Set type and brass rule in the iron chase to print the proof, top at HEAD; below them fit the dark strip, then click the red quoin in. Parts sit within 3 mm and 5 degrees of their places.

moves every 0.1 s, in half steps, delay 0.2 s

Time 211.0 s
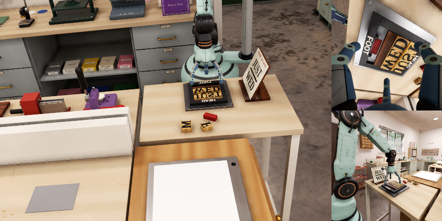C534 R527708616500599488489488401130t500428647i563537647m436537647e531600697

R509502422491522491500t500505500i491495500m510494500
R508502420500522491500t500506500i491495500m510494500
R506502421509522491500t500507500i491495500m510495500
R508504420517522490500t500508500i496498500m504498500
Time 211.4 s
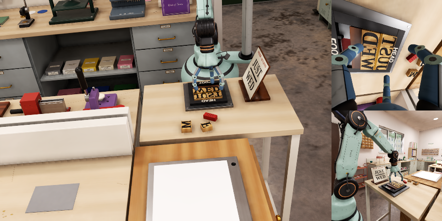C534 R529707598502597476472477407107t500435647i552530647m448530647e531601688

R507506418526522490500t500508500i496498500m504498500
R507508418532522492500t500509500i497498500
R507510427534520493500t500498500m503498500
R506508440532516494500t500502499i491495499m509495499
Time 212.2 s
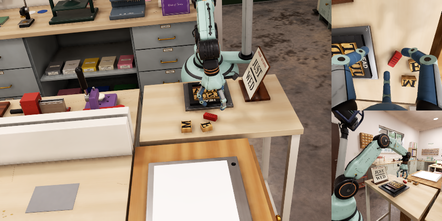C534 R532710569509599511445515418078t500448647i539523647m462522646e529624645

hold
hold
R492508501500496500500
R483520506500494500500
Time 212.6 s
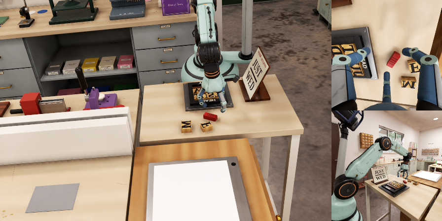C534 R532710567510598514444517419080t500450647i541524647m459524647e529627642

R481532506500494500500
R484536507500494500500
R489534505500496500500
R496528502t500506500i495497500m505497500
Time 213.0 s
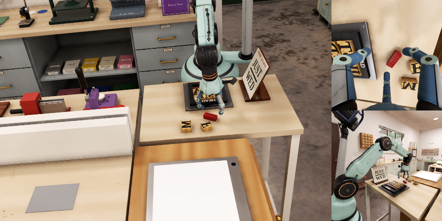C534 R529714568509598515447517417081t500451647i542524647m459524647e528627642

R500518500t500512500i490494500m510494500
R500510500t500512500i490494500m510494500
Rt500512500i489494500m510494500
R500502500t500502499i497498499m503498499
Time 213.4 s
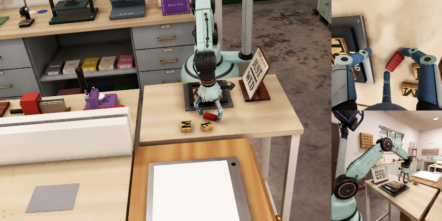C534 R528720569509598515448518416072t500456647i538522647m462522647e527628641

Rt500504498i491496497m509496497
Rt500507497i485493495m515493495
Rt500509497i484492495m517492495
hold
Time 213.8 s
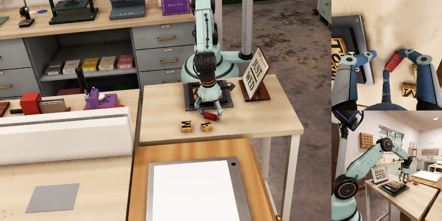C534 R528720569509598515448517416059t500465646i534518647m466518647e527628641

Rt500502499m516496496
Rm515497496
R500492500
R500476500500498500500
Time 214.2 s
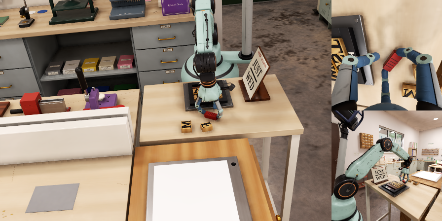C534 R528721569509598515448517416049t500473643i534513646m467513646e527629641

R501462513492494501500
R500454539475490503500
R500454572459482505500
R500468601454476510500
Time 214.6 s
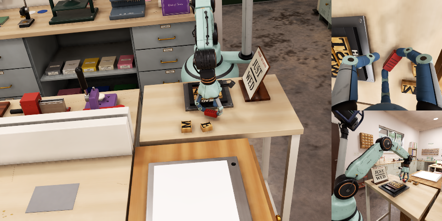C534 R528716569509599513450515415050t500473643i534513646m467513646e528626644

R500482616464472512500
R500490621481470511500
R498494617502470510500
R496498614524470509500
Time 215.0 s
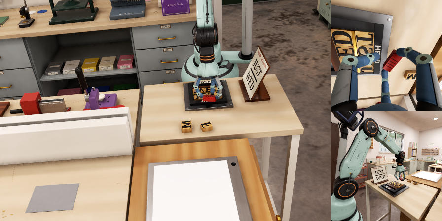C534 R528709588503599483465485408049t500473643i534513646m467513646e530605675

R497502611544470504500
R498504602562472501500
R498504584565476497500
R498504558551484497500
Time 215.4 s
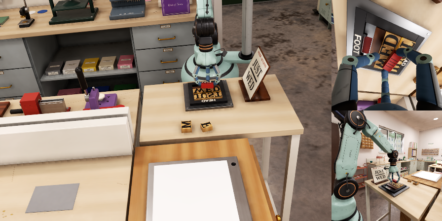C534 R527709614500600496488496401049t500473643i534513646m467513646e531601691

R499504531532492499500
R499502513
R501500502506500499500
hold
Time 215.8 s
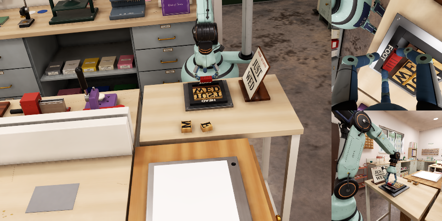C534 R527709628500595530501530405049t500473643i534513646m467513646e530603683

hold
hold
hold
hold
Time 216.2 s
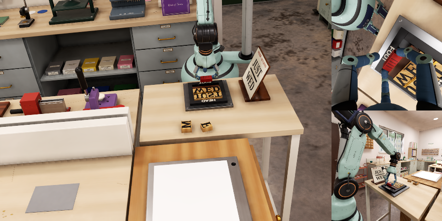C534 R527709629500594533501533406049t500473643i534513646m467513646e530603681

R498502501
R496514500497500493500
R494524496493498485500
R494522492493500485500
R496514491492500488500
R498508496486500493500
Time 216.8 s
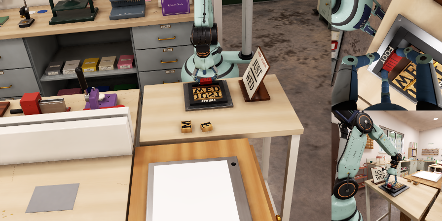C534 R526713628506595530504530405049t500473643i534513646m467513646e530603680

R500504504478502499500
R501504508474504501500
R500504509476504500500
R494502505485502500500
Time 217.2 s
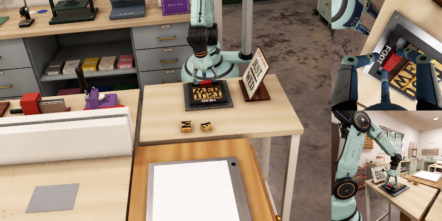C534 R526715627510598518503518402049t500473643i534513646m467512645e530602684

R492502501
R496504500501500506500
R502506499501500513500
R505508502501500517500
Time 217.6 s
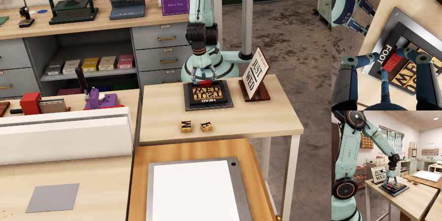C534 R525716628510599509502509400049t500473643i534513646m467512645e531601691

R505508502500500515500m513496496
R503504503500500509500t500495501i489501498m508499498
R502500504t500486503i500507501m497505501
R500498504t500480503i508509501m490509501
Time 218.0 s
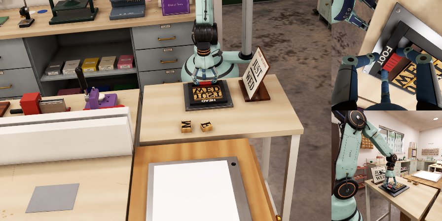C534 R525717628500600510501510400049t500473643i534512646m467512645e531601690

R498498505t500483502i509509501m490510501
R500494504i508509500m492510500
R501490502i503505500m497506500
R501492502i501502500m500502500
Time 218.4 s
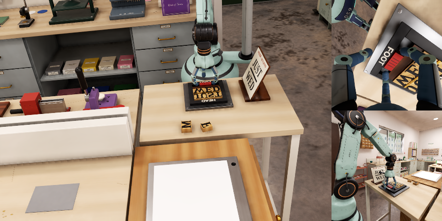C534 R525717629499600509501510400076t500453647i541521647m459521646e531601692

hold
Ri500499500
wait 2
R499494498
R501490497t500506500i495497500m505497500
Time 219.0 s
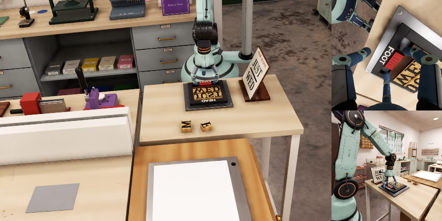C534 R525715630499600510501510400082t500451647i543524647m458524646e531600693

R502492495t500512500i489494500m511494500
R502496495t500512500
R502500495t500512500i489494500m510494500
R502502495t500512500i489494500m510494500
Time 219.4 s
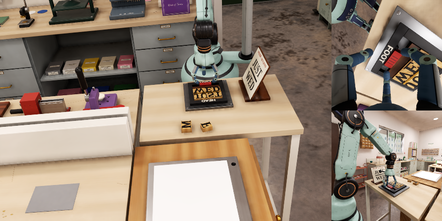C534 R526714629499600509501509400067t500459647i537521647m464521647e531600693

R502504495t500512500i489494500m510494500
R502508495t500502500i496498500m505498500
R501512497t500510496i487493495m513493495
R500516500t500503500i496498500m504498500
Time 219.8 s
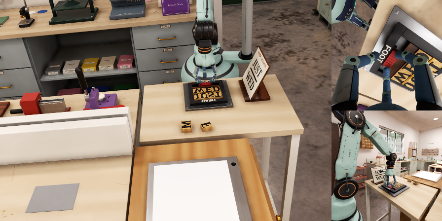C534 R526714628499600510501510400040t500473647i525514647m475514647e531601692

R499522503t500511496i487493495m512493495
R499524503t500520491i476487486m523486486
R499530503t500530482i466482474m534481474
R499528503t500521488i476487483m524487483
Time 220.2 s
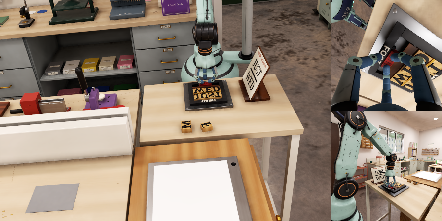C534 R526716627499600509501509400020t500481644i515507642m484508642e531601691

R500520504t500485508i516512512m484512512
Rt500485507i520515513m480515513
Ri523518514m476517514
Rt500493502i527519514m473518514
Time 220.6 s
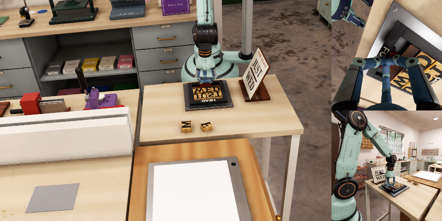C534 R526718627499600509501509400001t500488643i506501637m494502637e531601689

Ri531520514m469519514
Ri534521514m466520514
R502516499i537523513m463521513
R500502500i538523512m463521512
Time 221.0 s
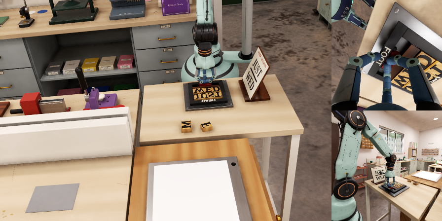C534 R526717628499600508501508400011t500477647i507505640m493506640e531601690

R499484498500500500500i538522510m463520510
R497464497t500501500i533518506
R485444496489500505500t500489500i530517497m477512497
R466432493472498511500t500477500i507503495m495502495
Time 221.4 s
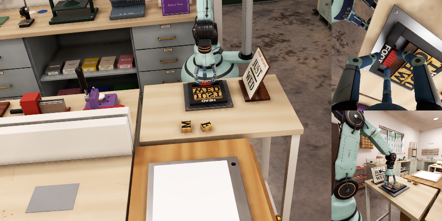C534 R526713628499600508501508400058t500476647i536523652m462523652e531600693

R452432491458498514500t500472500i501499495m498500495
R441434487449500519500i495496497m502498497
R438434484445500520500m501499498
R439436486445498520500
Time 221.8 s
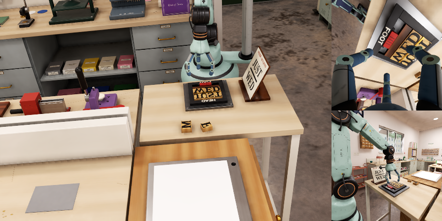C534 R518699625491598484502484401089t500453647i549528647m453527648e533599709

R449448488455498518500i499499500m501500500
R463464490468500512500
R479480492481500506500
R492494497493500503500
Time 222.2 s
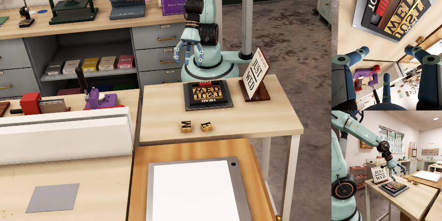C534 R505687621479585451507451413090t500447647i546527647m454527647e542601728

R498498501
hold
hold
hold
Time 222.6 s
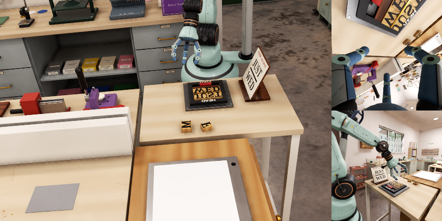C534 R503685620478581446508446416090t500447647i546526647m454527647e545602730

hold
hold
hold
hold
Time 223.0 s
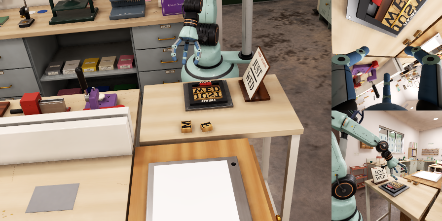C534 R503685620478581446508446416090t500447647i546526647m454527647e545602730

hold
hold
hold
hold
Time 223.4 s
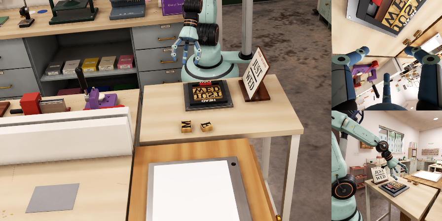C534 R503685620478581446508446416090t500447647i546526647m454527647e545602730

done
